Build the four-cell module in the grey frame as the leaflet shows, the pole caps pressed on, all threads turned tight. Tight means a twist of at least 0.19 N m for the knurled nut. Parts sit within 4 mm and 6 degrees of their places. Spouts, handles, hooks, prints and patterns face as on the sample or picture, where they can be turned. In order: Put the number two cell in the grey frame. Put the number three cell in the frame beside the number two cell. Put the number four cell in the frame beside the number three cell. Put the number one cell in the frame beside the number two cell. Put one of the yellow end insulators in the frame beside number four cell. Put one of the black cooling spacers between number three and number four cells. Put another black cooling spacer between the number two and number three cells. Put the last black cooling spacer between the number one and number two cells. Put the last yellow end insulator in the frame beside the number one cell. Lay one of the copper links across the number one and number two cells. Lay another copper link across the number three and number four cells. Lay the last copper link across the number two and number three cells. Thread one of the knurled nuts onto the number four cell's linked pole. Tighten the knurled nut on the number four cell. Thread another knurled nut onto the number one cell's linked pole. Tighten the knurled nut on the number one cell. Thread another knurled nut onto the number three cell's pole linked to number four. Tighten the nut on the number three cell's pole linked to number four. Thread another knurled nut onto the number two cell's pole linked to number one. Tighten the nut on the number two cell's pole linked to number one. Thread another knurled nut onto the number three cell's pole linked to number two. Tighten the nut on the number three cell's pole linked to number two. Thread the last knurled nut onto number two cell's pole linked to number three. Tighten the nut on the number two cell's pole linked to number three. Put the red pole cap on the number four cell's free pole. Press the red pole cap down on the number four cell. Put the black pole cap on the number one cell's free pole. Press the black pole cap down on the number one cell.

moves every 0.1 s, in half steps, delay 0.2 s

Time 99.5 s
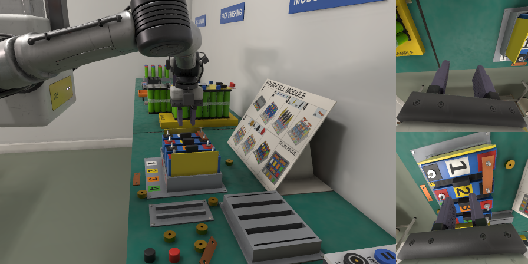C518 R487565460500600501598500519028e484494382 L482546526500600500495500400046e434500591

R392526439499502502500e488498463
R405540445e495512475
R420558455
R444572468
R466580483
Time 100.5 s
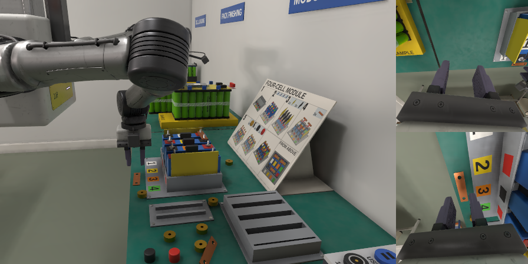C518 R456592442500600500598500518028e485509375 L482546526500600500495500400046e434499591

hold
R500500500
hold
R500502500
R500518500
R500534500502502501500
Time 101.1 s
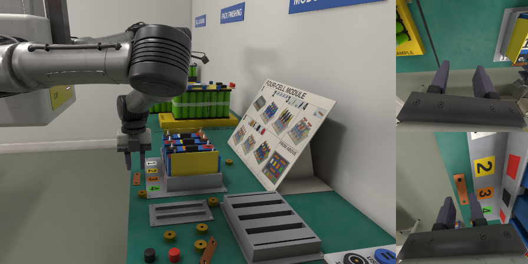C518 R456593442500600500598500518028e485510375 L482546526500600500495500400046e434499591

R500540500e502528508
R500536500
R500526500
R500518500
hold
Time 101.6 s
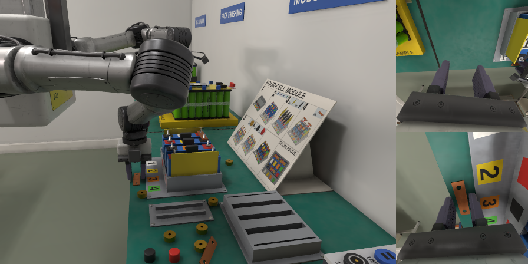C518 R456602442500600500599500517028e485517376 L482546526500600500495500400046e434500591

hold
R500502500500500500482
hold
hold
hold
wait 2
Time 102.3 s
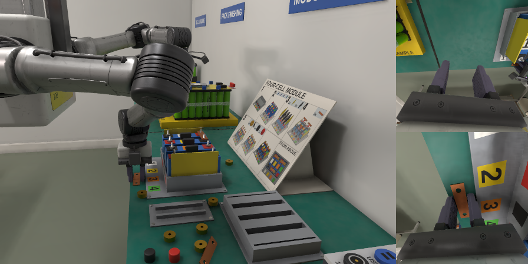C518 R456603442500600500599500517019e485518377 L483546526500600500495500400046e434500591

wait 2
R500484500
R500462500
R500432500
R503408499
R514396500
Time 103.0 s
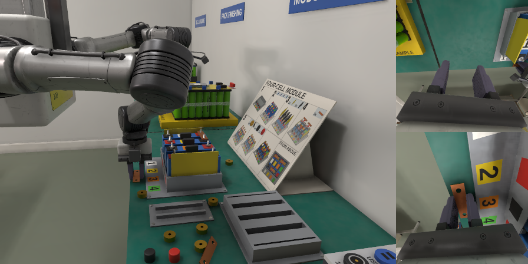C518 R456595442500600500599500517019e485512375 L482546526500600500495500400046e434500591

R531398501e476416475
R557416501
R581436500500498500500
R604458501
R619476501500498500500
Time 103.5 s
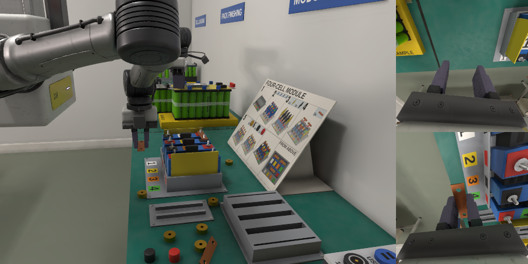C518 R465572442500600500599500517019e479494367 L482546525500600500495500400046e434500591

R625484503500498500500e500500500
R623488502e505502510
R612494501499498497500e509508515
R595504500e513518520
R573516502e513518520
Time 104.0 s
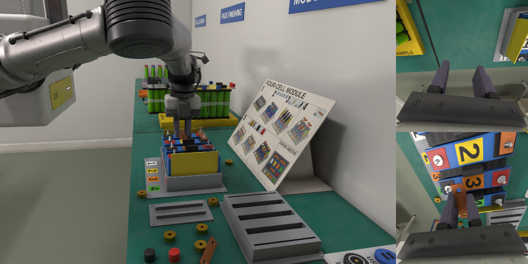C518 R496566442499600500598501519019e479494367 L483546526500600500495500400046e434499591

R549528501500498500500
R528528501
R512522500
R503512499
hold
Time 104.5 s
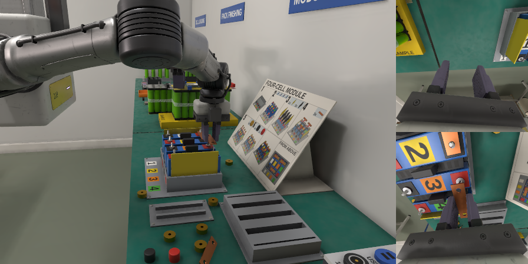C518 R511571443499600501598501520019e482499371 L482546526500600500495500400046e434499591

hold
hold
R499502502
R499506502
R497510501
R497512501
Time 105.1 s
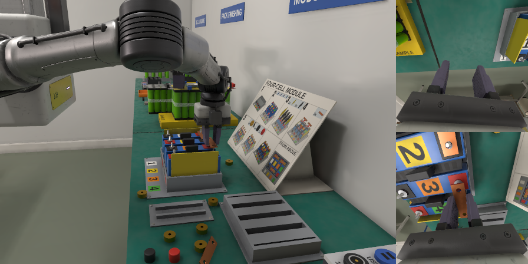C518 R511572443499600501598500520019e482500371 L482546525500600500495500400046e434499591

R500512500
R500512500
R500510500
R500510500
R500508500500500500510
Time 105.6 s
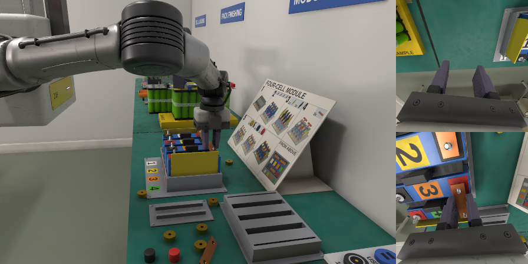C518 R511576443499600500598500520019e482502371 L482546526500600500495500400046e434499591

R500504500500500500509
hold
hold
hold
hold
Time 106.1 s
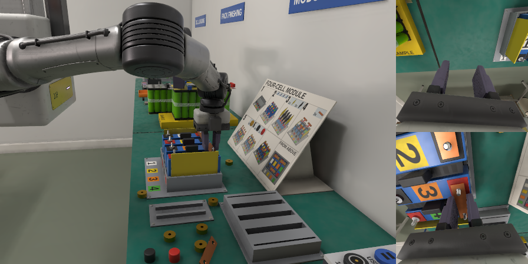C518 R511577443499600500598501520028e482502371 L482546526500600500495500400046e434499591

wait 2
R500482500
R500462500500500500540
R500446500500500500540e492466497
R502442497500498500540
R503456485500494500540
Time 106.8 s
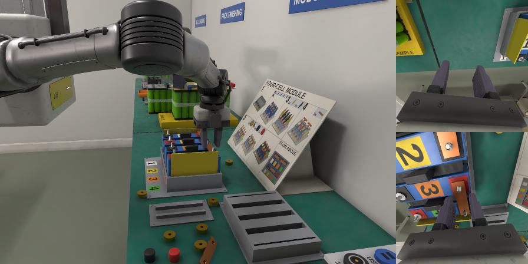C518 R511571443499600500598500520028e481498370 L482546526500600500495500400046e434499591

R504476469499490502540
R508500448501480503540
R509520427502472504540
R512534405502464504535e471526431
R516538391504458505500e464528427
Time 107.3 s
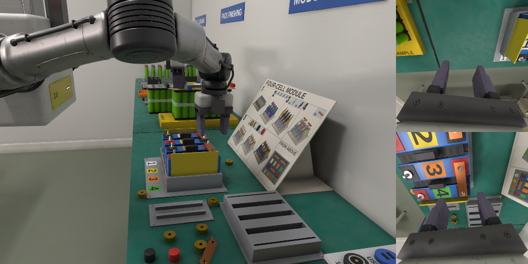C518 R512565434498600501595502531064e477498361 L482546526500600500495500400046e434499591

R517540387504456505500e462530430
R515540386504456505500
R515540386504456505500
R515542386504456505500
R517540387505456503500e463526454
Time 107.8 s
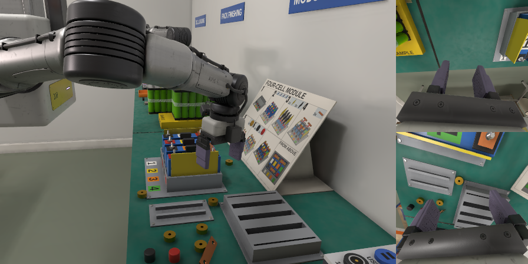C518 R516576402492600503573504568094e467507343 L482546526500600500495500400046e434499591

R516538391505458503500e470518466
R514534402505462503500
R511530417505466503500
R509524434503474502500
R508518448503480502500
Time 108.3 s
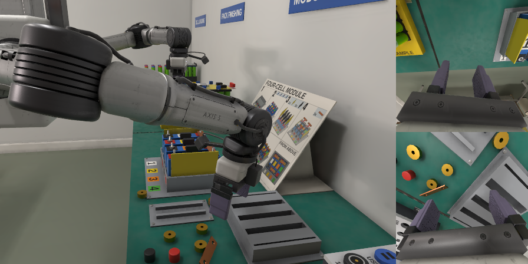C518 R520585376488599504546502589094e459513334 L482546525500600500495500400046e434500591

R506512466502486501500
R504506479501492498500
R501504491501496498500
hold
hold
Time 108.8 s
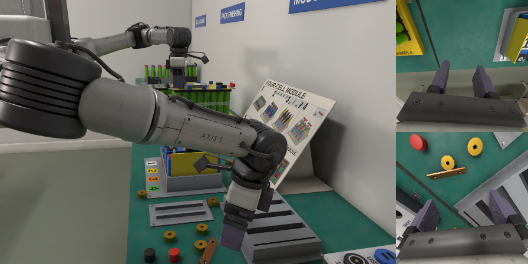C518 R521589365486599505533500594094e457515332 L482546525500600500495500400046e434500591

hold
B499500500
B491500500
B478499500
R493502500 B470498500
B472499500
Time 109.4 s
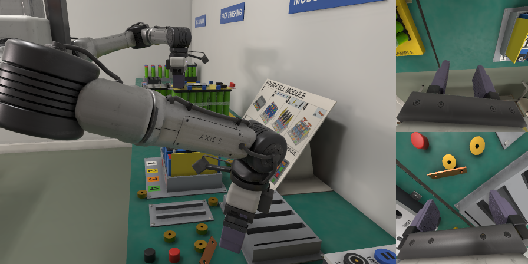C518 R520588365487599505533500594094e453515331 L481545525501600500495500400046e430500590

B484500500
hold
hold
hold
hold
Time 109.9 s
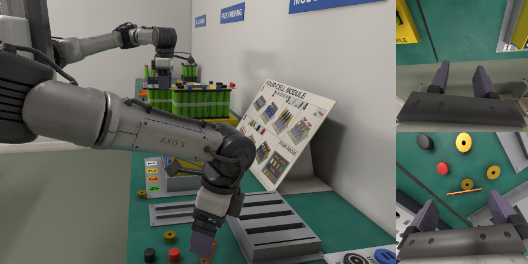C518 R509589364486599505533500594094e446515330 L471546523500600500495500400046e422500589

hold
hold
hold
hold
hold
